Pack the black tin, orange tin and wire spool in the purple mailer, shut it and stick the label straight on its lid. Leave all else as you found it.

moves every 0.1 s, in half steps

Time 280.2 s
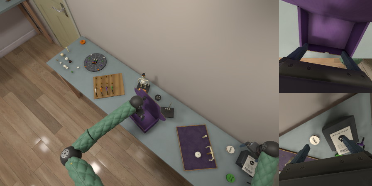C564 R682790277500600500562500422110e641781167 L493789349500600500562500422110e396750268

R499496496500500500464 L499496496
R492496501500498500500 L498492498502500502500
R485494508500496500500 L494486501505498507500
R470496516500492500500 L490476503510494515500
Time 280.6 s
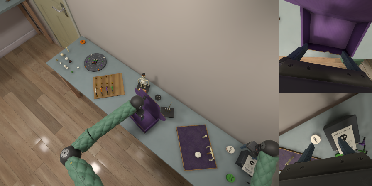C564 R680790279500600500564500423074e640781167 L492787349496600502563504422110e396749269

R457500524502488500500 L485466506517492520500
R451514526502486500500 L479454511524490527500
R453530526500486500500 L473444511527488535500
R460546521500490500500 L475442513527488535500e506422544
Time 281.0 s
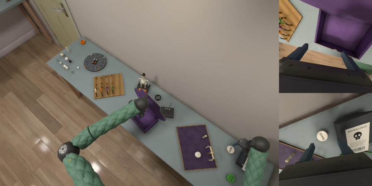C564 R670795285500600500571500430074e636782170 L488777352473595519565532431110e396741273

R475552513500494500500 L479450511522490529500e505414542
R489546505 L485460506517492524500e506426535
R494532501 L490470501512494517500
R498516498 L494484499505498507500
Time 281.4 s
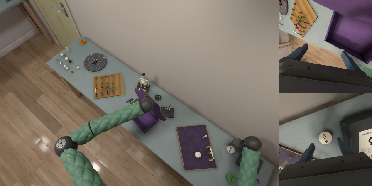C564 R667805287500600500572500431074e633785170 L485771354458587527562549439110e396728279

R498504496
L498496498
hold
hold
hold
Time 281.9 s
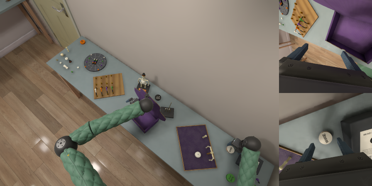C564 R667805287500600500572500431074e632785170 L484770354458587527562549439110e396728279

hold
R501494496 L499494494
R501492494 L499492494
hold
L499496496
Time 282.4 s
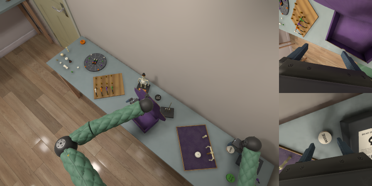C564 R667805286500600500572500431074e633785170 L484770354458587527562549439110e396728279

hold
R500498498
R500510498
R498524498
R498538498
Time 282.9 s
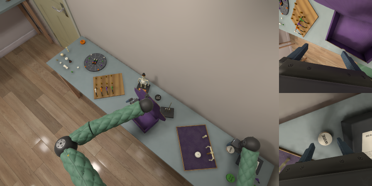C564 R667809287500600500572500431074e632786169 L484770354458587527562549439110e396728278

R498548500e496500501
R500540498
R500524498
R500508498
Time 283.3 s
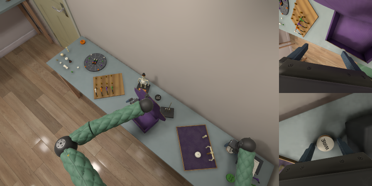C564 R667817287500600499572499431074e632788168 L484770354458587527562549439110e396728279

hold
hold
hold
R499496496502500500470
hold
